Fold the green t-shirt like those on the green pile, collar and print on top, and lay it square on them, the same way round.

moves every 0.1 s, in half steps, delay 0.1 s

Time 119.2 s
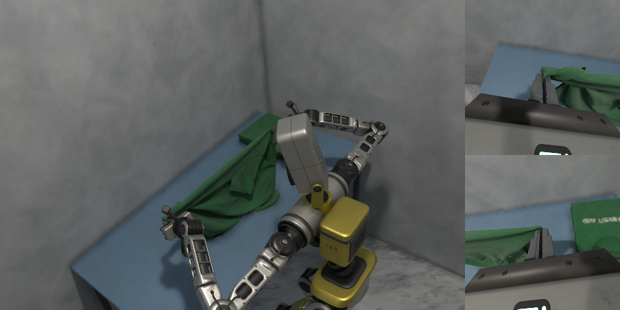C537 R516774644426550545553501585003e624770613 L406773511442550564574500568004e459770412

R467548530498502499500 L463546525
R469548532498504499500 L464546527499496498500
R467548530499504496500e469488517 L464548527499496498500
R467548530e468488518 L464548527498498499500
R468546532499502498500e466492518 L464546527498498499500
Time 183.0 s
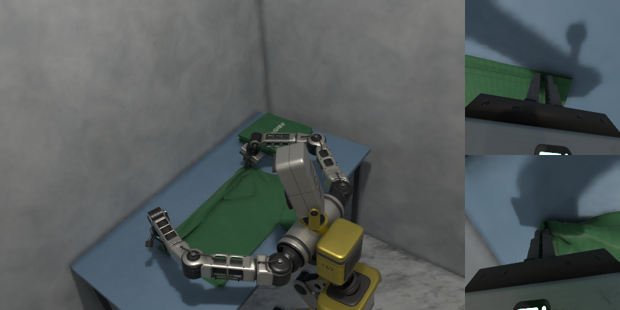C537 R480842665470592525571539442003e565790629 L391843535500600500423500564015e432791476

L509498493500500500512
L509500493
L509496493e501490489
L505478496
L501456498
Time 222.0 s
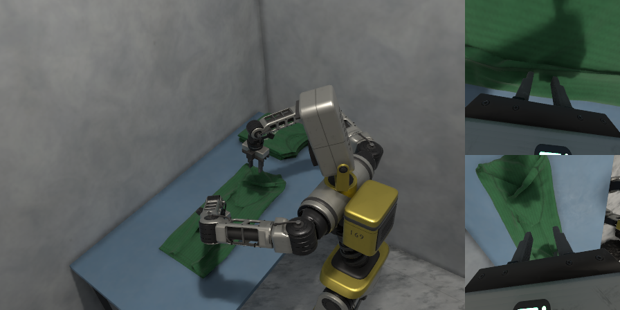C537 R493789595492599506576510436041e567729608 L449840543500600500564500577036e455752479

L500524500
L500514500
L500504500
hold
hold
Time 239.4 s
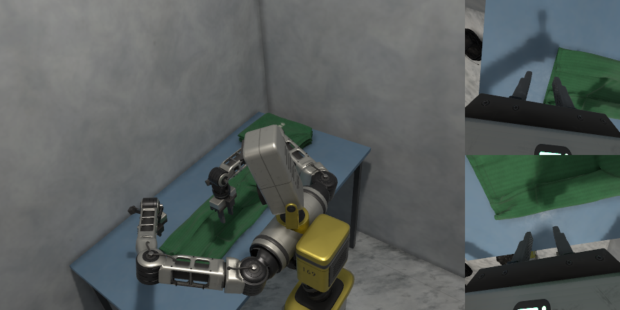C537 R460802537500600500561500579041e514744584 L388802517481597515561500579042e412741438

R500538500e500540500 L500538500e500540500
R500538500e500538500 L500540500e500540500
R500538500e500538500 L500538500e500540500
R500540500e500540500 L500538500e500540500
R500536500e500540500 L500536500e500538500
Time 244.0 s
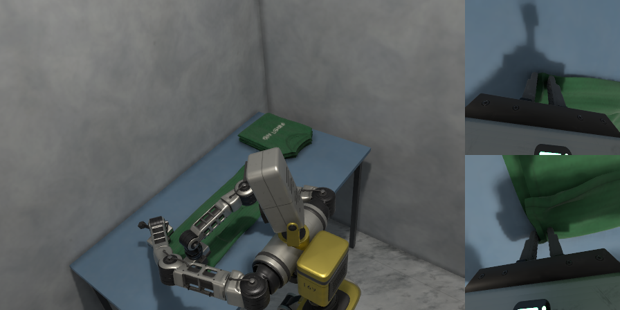C537 R429845508506600508564490577020e482777547 L383845545486594530563486576021e416779463

R506502507 L504502505507500494500
R504504505500500500500 L504502505507500496500
R503502503 L501502504503500497500
hold
hold
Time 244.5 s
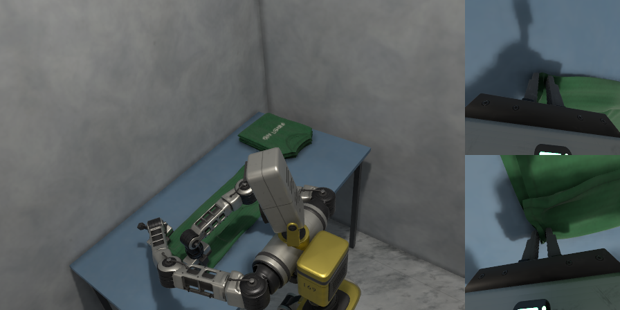C537 R430845509506600508564490577016e483777548 L384845546490593534562479576016e416780462

hold
hold
R501502504500500500496 L503504503505500496496
R504502505500500500492 L504502507510500493492
R504502505 L504502505514500490500
R505504505 L504504505513500488495
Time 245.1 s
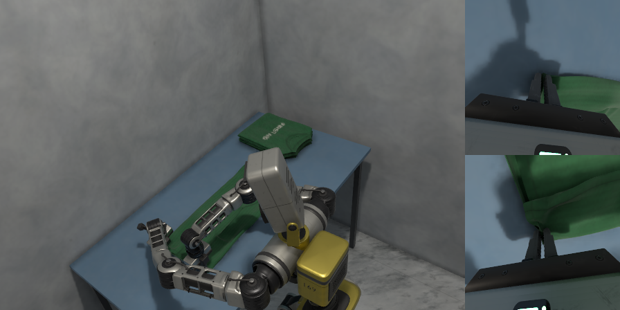C537 R430845509506600508564490577008e483777549 L384845547492593537562475575008e415780461

L503502503510500491500
R503504503 L501502502505500495500
hold
hold
hold
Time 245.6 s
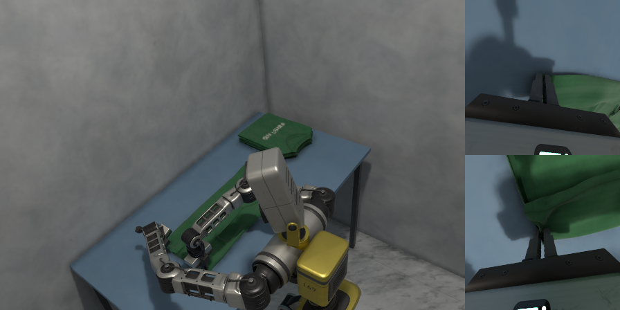C537 R431845510506600508564490577008e483777550 L385845547498590544560466572004e415783458

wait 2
R501474504501500504500 L501474502500498506500
R504444505502498508500 L502444506499498511500
R507430509503498510495 L504428507499498513500
R507432510503500510500 L507432509498496513500
R508436512501500510500 L508436512498496513500
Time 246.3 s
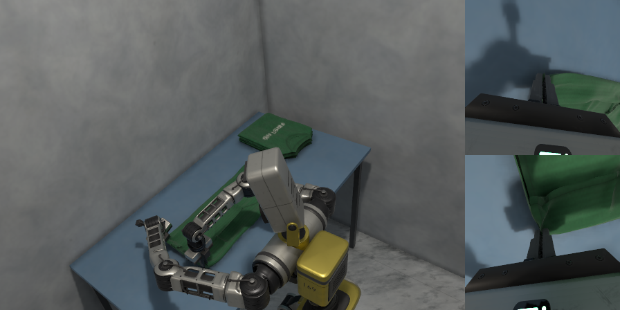C537 R432836511501600509563492577003e485771553 L386835548492590543561470573004e414777457

R511436516501500510500 L511436518499498513500e506452513
R514438519503500510500 L514436519499498513500
R516438520503500510500 L517438522499498513500
R519440524503500510500 L518442526503498510500
R520442527503500510500 L520442527506498507500
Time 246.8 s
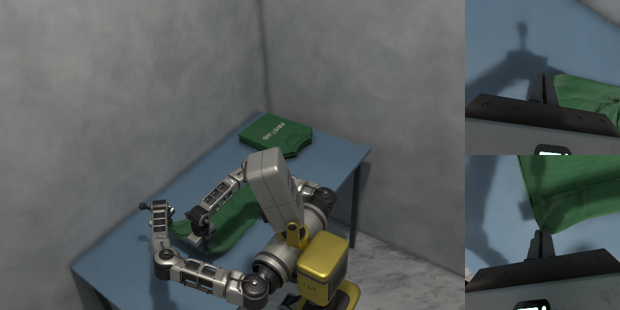C537 R435818516491599511564497577003e491760561 L389818553480588542562478575004e416765460

R523444531504500507500e535462529 L523442529507498504500
R526446532504500507500e537462527 L526444532509498504500
R526448534504500507500 L527448536509498504500
R529450537506500507500 L529450537510498506500
R532452539506500507500 L530452539511496503500
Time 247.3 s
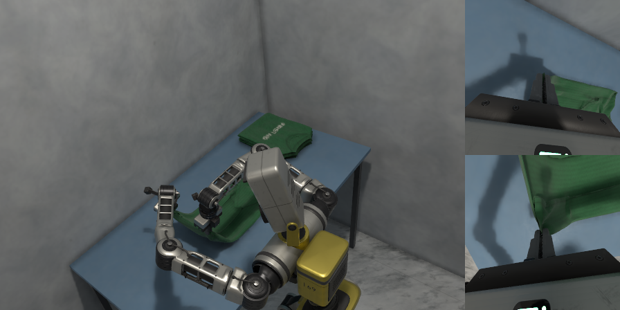C537 R441803524483597514564500577003e501751569 L395802561475584548562476575004e419758464

R532456541506500507500 L533454543511496503500
R533458545506500507500 L535458544511498503500
R536460546506500507500 L536460546510498506500
R538464547506500507500 L536462548509498504500
R539466549506500507500 L541466549511498503500
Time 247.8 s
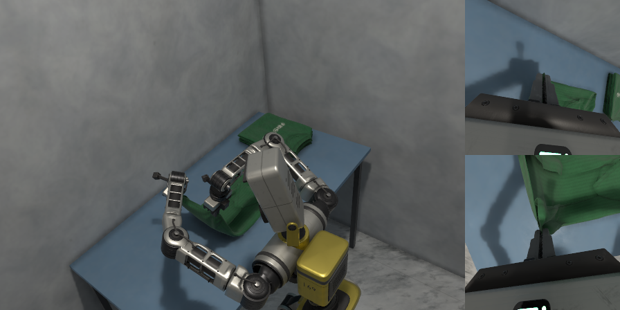C537 R451791536476595520564500577003e513745577 L404790573471578555561471574004e425753471

R540470551506500507500 L541470551511496503500
R541472551506500507500 L540472553511496503500
R542476553506500507500 L543476554509498504500
R543480554506502507500 L544480554509498504500
R543484556506502507500e571504521 L544484554512496505500
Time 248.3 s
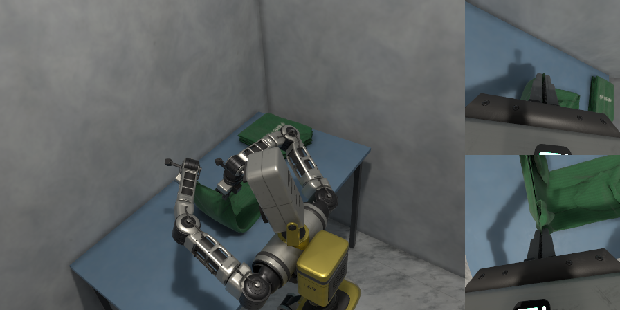C537 R462783550469592525563500577003e530745585 L416782587467572561560466572004e434751482

R545486556506500507500 L544486554512496505500
R545490556506500507500 L545490556511496503500
R542494553506500507500 L542494553509496502500
R526496532 L526496532507498502500
L507498510
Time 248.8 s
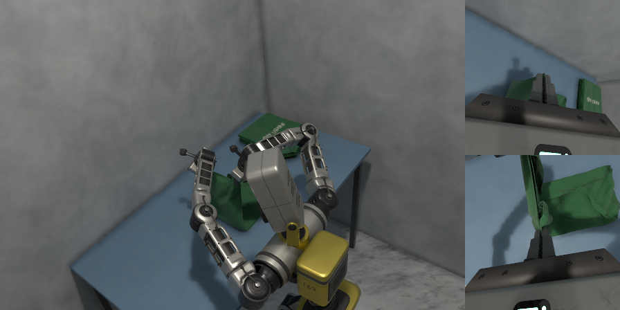C537 R474779565463588530564501577003e549749591 L428779602463565566559462571004e448752494

hold
hold
hold
hold
R500500500 L500500500
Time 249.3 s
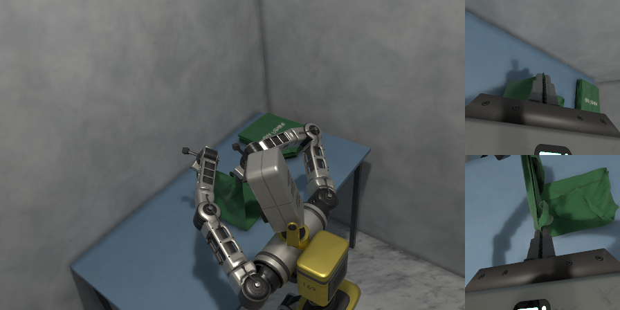C537 R475779566463588530564500577003e551749591 L429779603462564567559461571004e449753495

hold
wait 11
R499500498 L498500499
R498500499 L495500497 B500500499
B500500497
R498500499 B500500496
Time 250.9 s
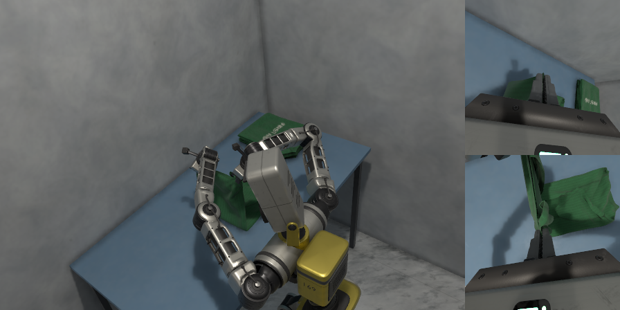C537 R474779566463588530564500577003e551749591 L428779603462564567559461571004e449753495

R498500499 L498500499500498500500 B500500495
R495500497502498499500 L493500496 B500500494
R493500496 L490498493500498500500 B500500493
R493500496500498500500 L489498491 B500500492
R493500496499496502500 L487500491500496500500 B500500491
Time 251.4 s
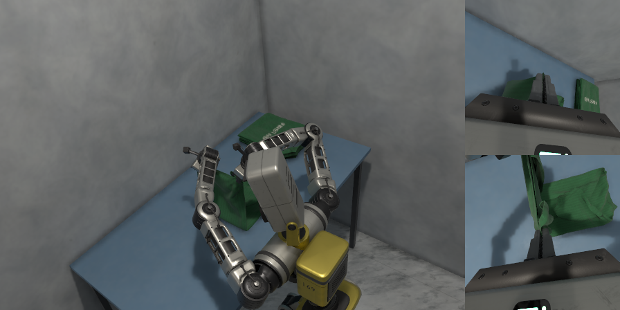C537 R475779567464588531564499576003e552749591 L430779604463564567560461570004e448752496

R490500494501496502500 L485502490 B500500490
R488500493500496500500 L484500488500496500500 B500500489
R485500492 L482500487499496498500 B500500488
R487498491500496500500 L481500485499496498500 B500500487
R485500492500494500500 L477500484500496500500 B500500486
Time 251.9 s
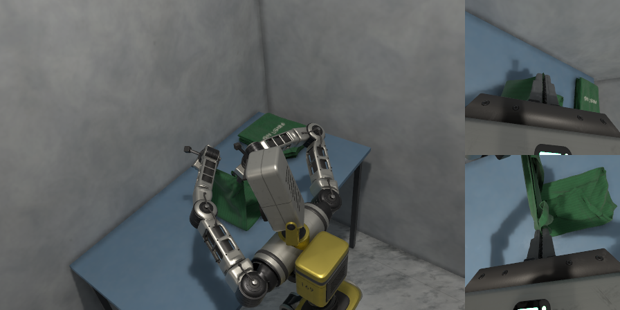C537 R476779567464588531565500576003e554749590 L431779605463564567560461570004e446751497

R483500490500494500500 L474498482500494500500 B500500485
R481500491500496500500 L474500482500494500500 B500500484
R480500489500494500500 L474500480500494500500 B500500483
R480500487500494500500 L471500479500494500500 B500500482
R478498488500494500500 L469500478500494500500 B500500482
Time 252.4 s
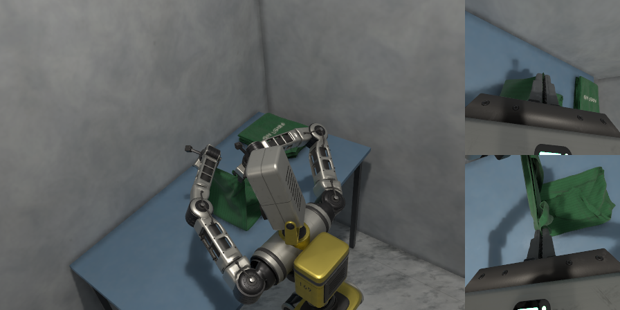C537 R477779568464588531565500576003e556748588 L432779606464564567560461569004e443750498

R476500488500494500500 L466500476500492500500 B500500481
R475500486501492502500 L464500475500492500500 B500500481
R475500486501492502500 L466500474500492500500 B500500480
R475500486500492500500 L464500475500492500500 B500500479
R473500485500492500500e477490494 L461500474500492500500 B500500478
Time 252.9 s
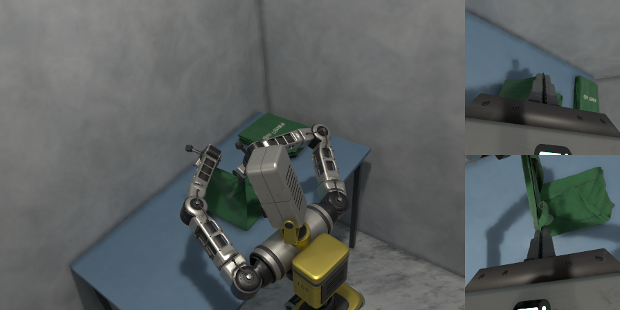C537 R478779568464588532566500575003e559747585 L433779606464564568561461569004e438748499

R473500485500492500500 L461500472500492500500 B500500478
R473498485500492500500 L461498472500492500500 B500500478
R470498483500492500500 L459500472500492500500 B500500477
R468500484500492500500 L458500470500490500500e476488474 B500500476
R468500484500490500500 L458500468500490500500e478486473 B500500476
